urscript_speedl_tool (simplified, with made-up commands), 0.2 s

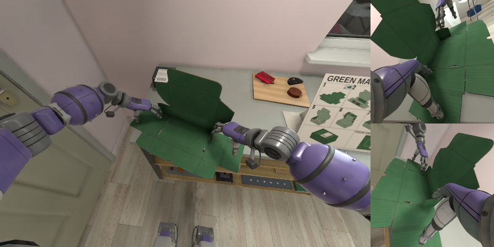R 158 509 263, -6 99 11, -58 -13 80, 96, tips 15 -12 123, 24 106 124, 6 108 125, -10 40 66. L -182 562 421, 10 99 3, -97 11 -23, 96, tips 11 9 124, 24 -106 124, 6 -107 126, -10 -40 66. Base. Head 5 55. Camera 1383, 0 82 57, 100 0 0

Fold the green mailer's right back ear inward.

right: speedl(in_tool([0.000, 0.000, 0.000, 0.00, 0.00, 0.00]), a=5)
right: rq_move(19)
right: set_thumb([0.000, 0.000, 0.000])
right: set_index([0.000, 0.000, 0.000])
right: set_middle([-0.003, -0.006, 0.000])
right: set_ring([0.000, 0.000, 0.000])
left: speedl(in_tool([0.036, 0.053, -0.006, 0.01, -0.01, -0.41]), a=5)
left: rq_move(0)
left: set_thumb([0.005, 0.000, -0.002])
left: set_index([0.000, 0.000, 0.000])
left: set_middle([0.000, 0.000, 0.000])
left: set_ring([0.000, 0.000, 0.000])
set_base([0.000, 0.000, 0.00])
set_head([0.00, 0.00])
